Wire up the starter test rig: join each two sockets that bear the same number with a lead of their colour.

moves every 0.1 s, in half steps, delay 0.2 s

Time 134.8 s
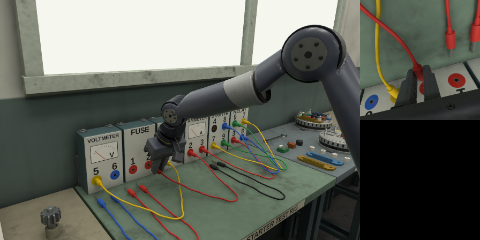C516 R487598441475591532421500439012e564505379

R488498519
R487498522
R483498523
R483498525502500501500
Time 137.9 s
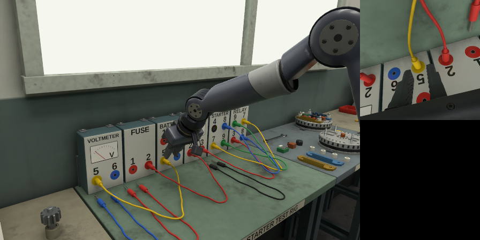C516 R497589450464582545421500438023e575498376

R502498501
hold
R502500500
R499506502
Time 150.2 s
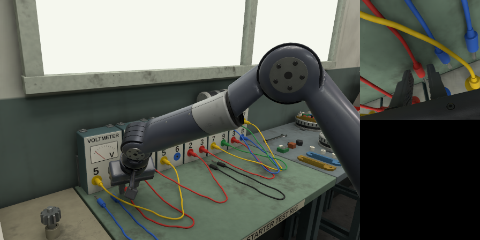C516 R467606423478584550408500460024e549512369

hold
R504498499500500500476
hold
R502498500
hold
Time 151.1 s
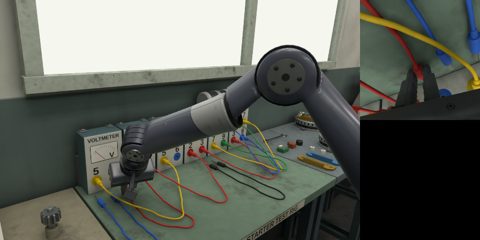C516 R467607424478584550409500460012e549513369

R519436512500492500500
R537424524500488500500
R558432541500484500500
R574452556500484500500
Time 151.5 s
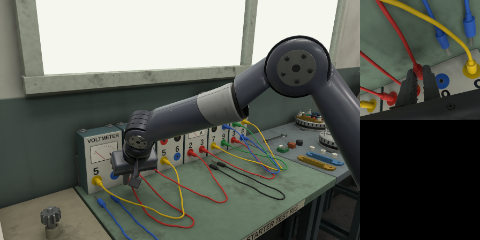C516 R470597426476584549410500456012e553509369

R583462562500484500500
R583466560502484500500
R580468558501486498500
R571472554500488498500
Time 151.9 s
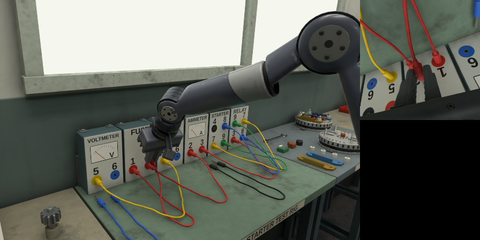C516 R485587437470584546416500445014e567500371

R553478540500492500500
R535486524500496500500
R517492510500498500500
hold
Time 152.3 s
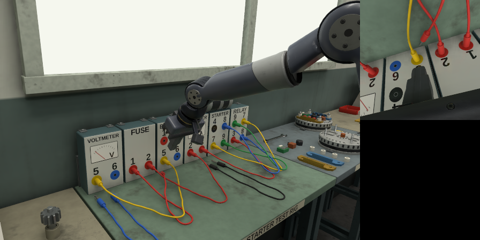C516 R498581448467584543421500439000e577496373

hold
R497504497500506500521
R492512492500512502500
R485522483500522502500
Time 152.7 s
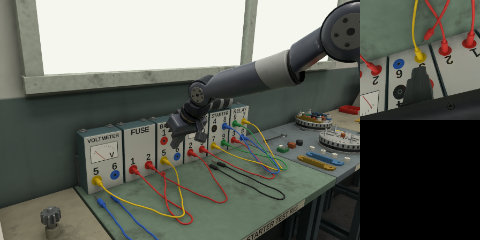C516 R499581448466584543421500439000e578495374

R480528478502530500500
R478530479502534501500
R479528481502532501500
R484520485502524501500
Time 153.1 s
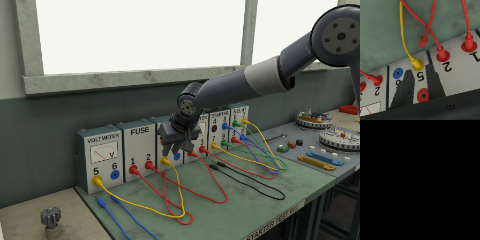C516 R495586445475583549411500454021e573497373

R491514490502516501500
R499504494
R501500498
hold
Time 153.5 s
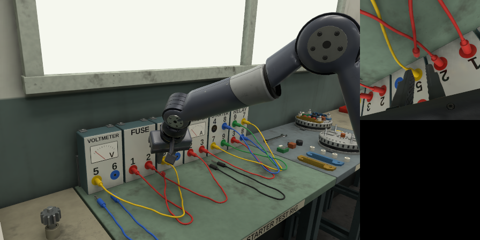C516 R492591442482582554405500469021e567500372

hold
R502502501496496499503
R503506503491490496500
R505512505484482494500
R506514507482478492500
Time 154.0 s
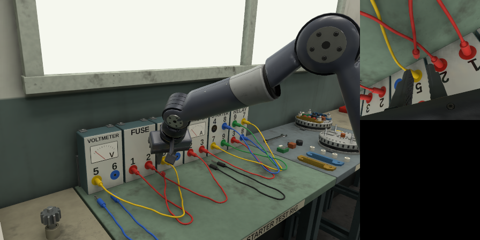C516 R492591442482583552406500467024e567501373

R506514507479474491500
R506516507479474489500
R503518505483476490500
R501520504485480491500
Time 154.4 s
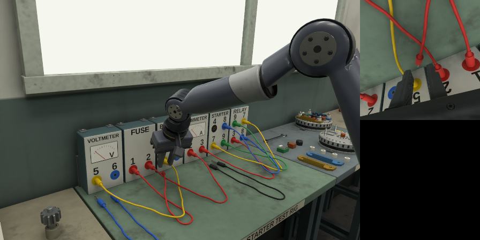C516 R493595444480591536413500451024e567502377

R501518504490488494500
R501514504
R498510500
R496508499
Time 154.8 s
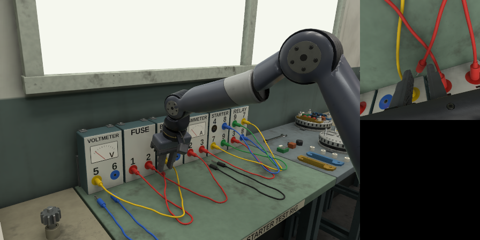C516 R493599445482595525419500441024e565506382

R495508497
R498510499
R500512500
R502512500
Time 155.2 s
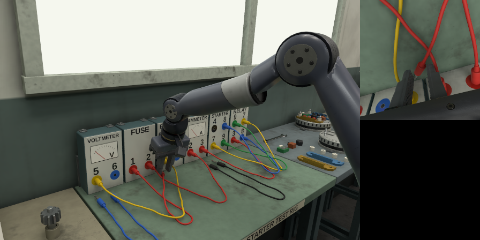C516 R492601445481595525419500441024e563507383

R501510498
R501508498
hold
hold
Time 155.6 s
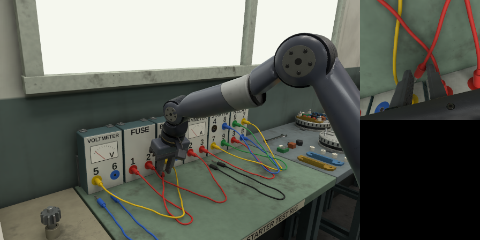C516 R492603445481595525419499441023e563508383

hold
R504500499500500498497
R505496503
R505496505
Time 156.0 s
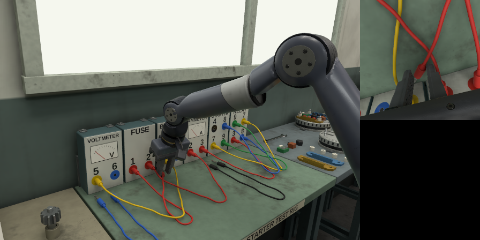C516 R492603445481595525419499441023e563508383

R507498504
R505502503
R502506501
R502508501
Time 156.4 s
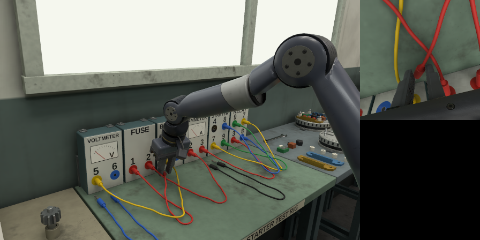C516 R492603446482595525419500441020e563508384

R502506500
R502504500
hold
hold
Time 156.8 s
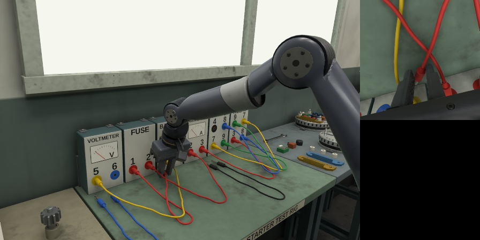C516 R492605446482595525419500441021e562509384

hold
hold
R504502499500500502490
R504502499500500502490
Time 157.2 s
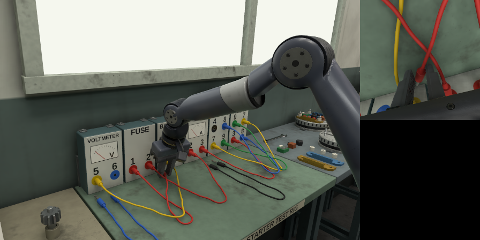C516 R492605446482595525419500441021e562509384

R502498500502500500482
hold
hold
hold
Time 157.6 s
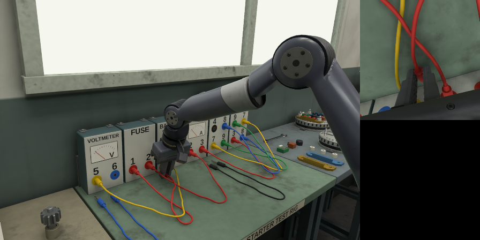C516 R493605446482595526419501441012e562509384

R502490500
R503478497
R510460491505500505500
R519446485511498510500
R527436485518496516500
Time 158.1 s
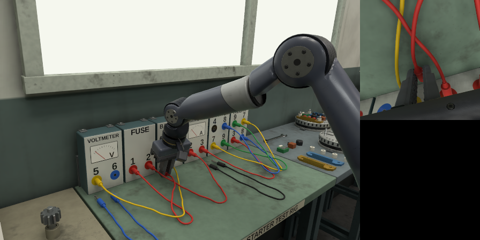C516 R493603445482595526419501441012e563508384

R533432490525496518500
R530436503528496520500
R521444517525498518500
R512462524516498513500
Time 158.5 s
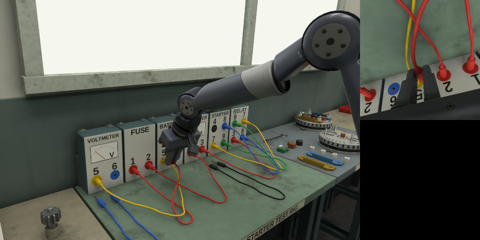C516 R498591443472588538420500440012e574498375

R504480524
R500492516502500501500
hold
hold
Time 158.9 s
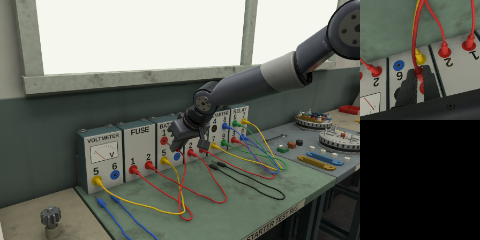C516 R500582447463580547421500438012e580494372

hold
R499496504495500497500
R496494507492500494500
R492496510
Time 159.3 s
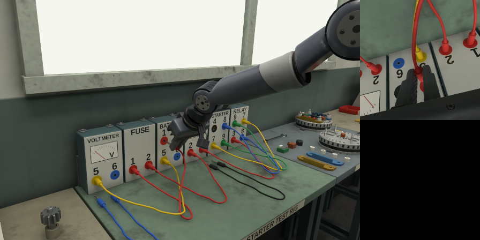C516 R500582448463580548421500439012e580494372

R491498513
R491498515
R490498517
R488498519
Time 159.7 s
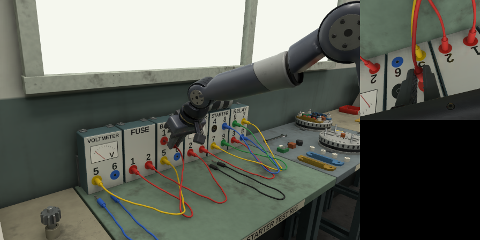C516 R498581450465582545421500438012e577496374

R487498522
R483498525
R482498525
R480498528
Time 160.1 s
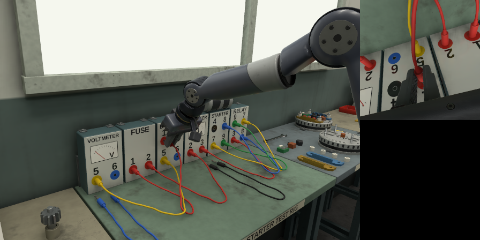C516 R495582454465583544421500438012e575498377

R485498522
R488498519
R488498517
R494498510
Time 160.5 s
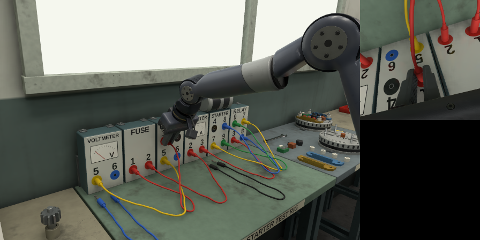C516 R494581456467584543421500438012e573500379

R502498500
hold
R504498499
hold
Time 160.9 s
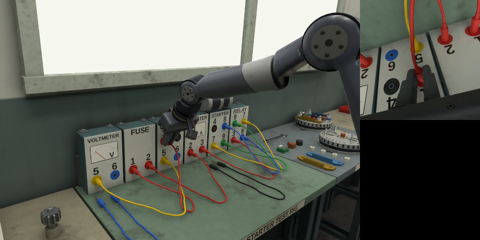C516 R494581456466583544421500438012e573499379

hold
R502498500500500500512
hold
hold
hold
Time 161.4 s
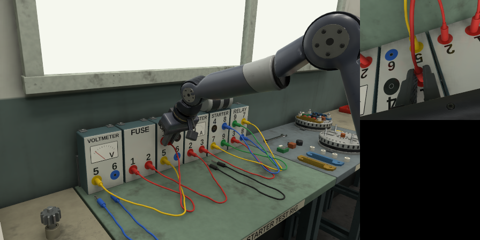C516 R494581456465582545421500438014e573499378

hold
hold
R508484490
R511470477
R489466449498500499500
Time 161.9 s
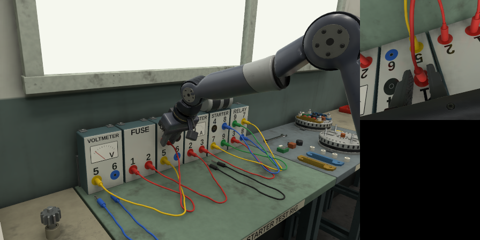C516 R494581456465582545421500438024e573499378

R463474427495500497500
R442486416493500496500
R432496416493500496500
R425502416492500494500
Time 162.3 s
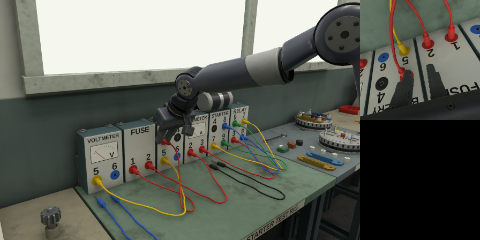C516 R489575444466584543421500438024e575496373

R425506416492498494500
R431520420493498496500
R438538425493500496500
R452560440493500496500
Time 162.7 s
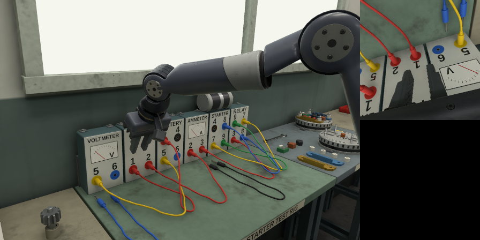C516 R473576425470588538422500438024e566500369

R469572458493498498500
R481564474495498497500
R490542484
R496518493
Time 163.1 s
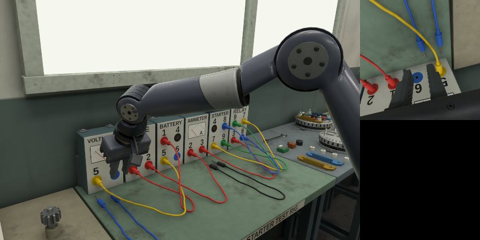C516 R463590414473590534422500438024e555506367

R501504498
hold
hold
hold
hold
